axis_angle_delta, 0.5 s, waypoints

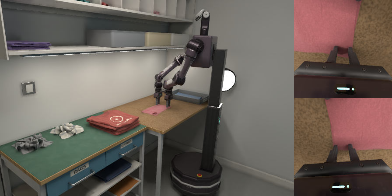R 485 -47 817, 0 0 -100, 9 100 0, 31. L 362 -37 816, 0 0 -100, -9 -100 0, 30. Base. Camera -386 2009 1517, 42 -86 -28, -89 -45 3

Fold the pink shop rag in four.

right position: 0.0 0.0 -0.6; rotation: 0.61 0.77 0.20 0.1
left position: 0.0 0.0 -0.7
base: 0.0 0.0 0.0
